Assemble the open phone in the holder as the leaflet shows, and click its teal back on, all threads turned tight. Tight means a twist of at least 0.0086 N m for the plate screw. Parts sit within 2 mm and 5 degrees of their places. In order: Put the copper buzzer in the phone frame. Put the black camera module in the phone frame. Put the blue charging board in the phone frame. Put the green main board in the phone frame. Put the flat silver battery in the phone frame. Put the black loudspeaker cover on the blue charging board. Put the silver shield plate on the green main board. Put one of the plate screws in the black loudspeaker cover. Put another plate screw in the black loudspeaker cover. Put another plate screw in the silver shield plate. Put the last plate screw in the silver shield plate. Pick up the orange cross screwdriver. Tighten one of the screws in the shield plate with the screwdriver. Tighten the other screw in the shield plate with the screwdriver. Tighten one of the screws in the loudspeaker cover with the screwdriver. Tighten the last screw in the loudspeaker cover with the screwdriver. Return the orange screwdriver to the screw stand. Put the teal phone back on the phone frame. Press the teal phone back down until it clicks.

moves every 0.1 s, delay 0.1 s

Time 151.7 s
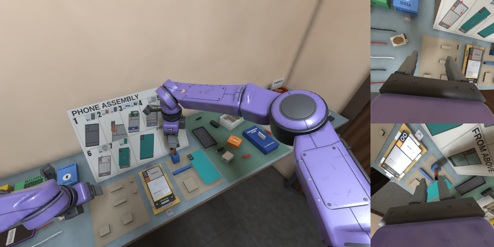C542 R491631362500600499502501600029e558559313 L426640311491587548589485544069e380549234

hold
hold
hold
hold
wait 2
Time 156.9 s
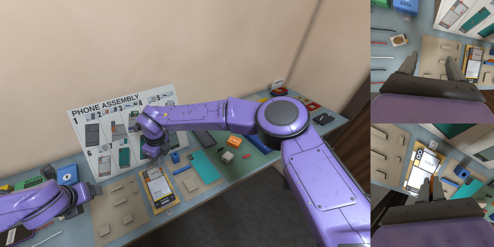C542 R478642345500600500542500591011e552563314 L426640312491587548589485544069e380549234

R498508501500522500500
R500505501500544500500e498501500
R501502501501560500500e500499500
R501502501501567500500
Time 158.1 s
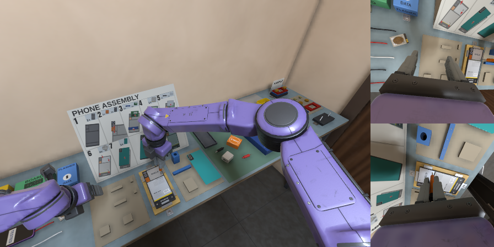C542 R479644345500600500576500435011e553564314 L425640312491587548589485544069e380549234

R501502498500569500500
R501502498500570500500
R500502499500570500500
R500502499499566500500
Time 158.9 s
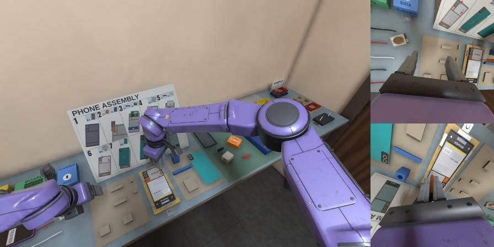C542 R479644345500600500458500409011e553564315 L425640312491587548589485544069e380549234

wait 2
R500500500
R500498500500496500500
R500498500500477500500
R500498501500456500500
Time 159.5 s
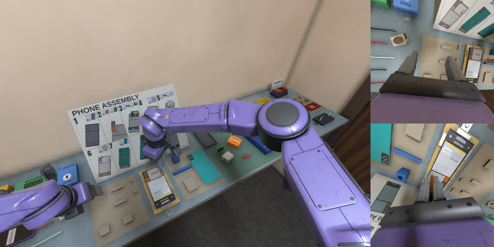C542 R479644345500600500457500410011e553564315 L426640312491587548589485544069e380549234

R500499501500439500500
R500499501500432500500
R500500501500430500500
R500500502500430500500
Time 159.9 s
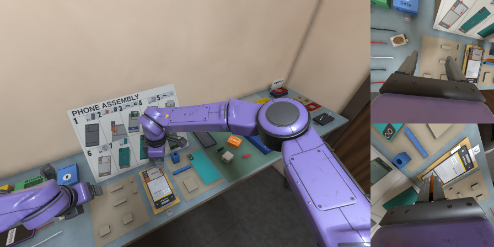C542 R479644345500600500514500401011e553564314 L425640312491587548589485544069e380549234

R499500501500430500500
R499500501501429500500
R499500500501429500500
R499500500501429500500
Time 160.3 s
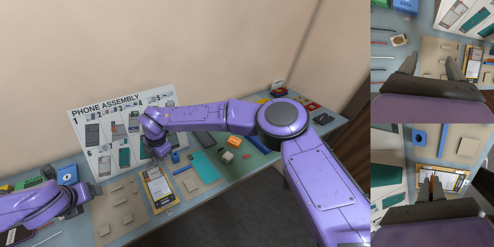C542 R479644345500600500581500441011e553564314 L425640311491587548589485544069e380549234

R499500500500429500500
R498500500500429500500
R498500500500429500500
R499500499500429500500
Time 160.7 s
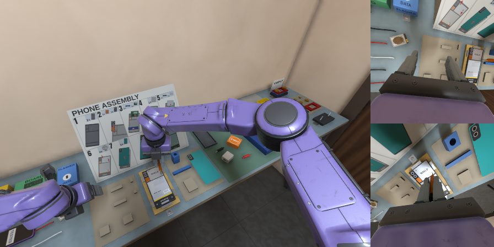C542 R478644345500600500598500518011e552564314 L426640312491587548589485544069e380549234

R499500499500429500500
R500499499500429500500
R499499499500429500500
R500500499500429500500
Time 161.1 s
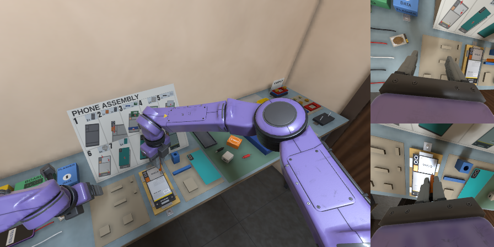C542 R478644345500600500555500584011e552564314 L426640312491587548589485544069e380549234

R500500498500429500500
R500500498500429500500
R501500499500429500500
R501500499500429500500
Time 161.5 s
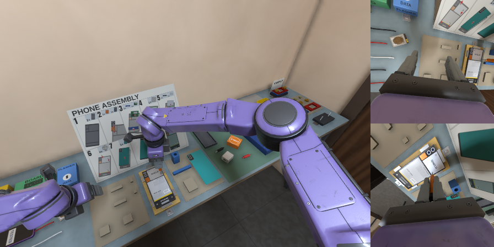C542 R478644345500600500477500597011e552564314 L426640311491587548589485544069e380549234

R501500499500429500500
R501499499500429500500
R502499499500429500500
R502500500500429500500
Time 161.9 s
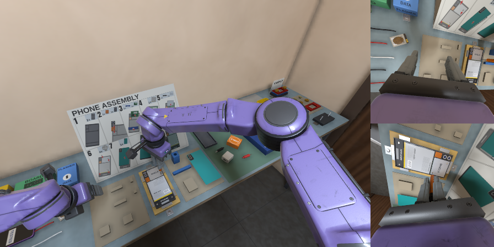C542 R478644344500600500413500550011e552563314 L426640311491587548589485544069e380549234

R502500500500429500500
R501500500500433500500
R501502500500451500500
R500503500500477500500
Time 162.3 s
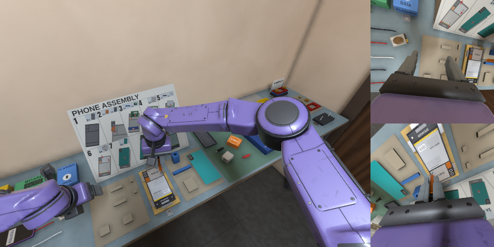C542 R479644344500600500404500473011e553563314 L425640311491587548589485544069e380549234

R500503500500512500500
R499502500500541499500e497497498
R499502500500560500500
R499502500500569500500
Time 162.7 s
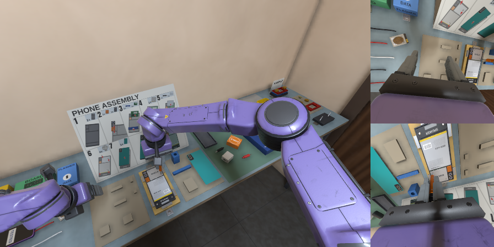C542 R478644344500600500405500469011e552563314 L425640312491587548589485544069e380549234

R499502500500572500500
R499502501500572500500
R499502501500572500500
R499502501500572500500
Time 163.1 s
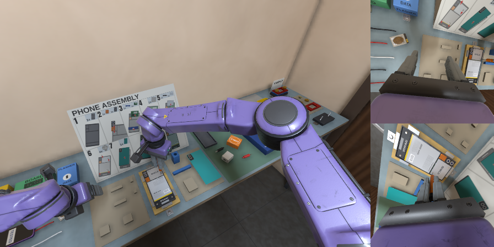C542 R478644344500600500411500545011e552563314 L426640312491587548589485544069e380549234

R499502501500572500500
R500502502500572500500
R500502502500572500500
R500502502500572500500
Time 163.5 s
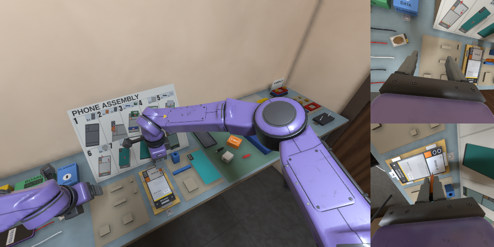C542 R478644345500600500471500596011e552563314 L426640312491587548589485544069e380549234

R501502501500573500500
R501502501500573500500
R501502501500572500500
R501502501500572500500
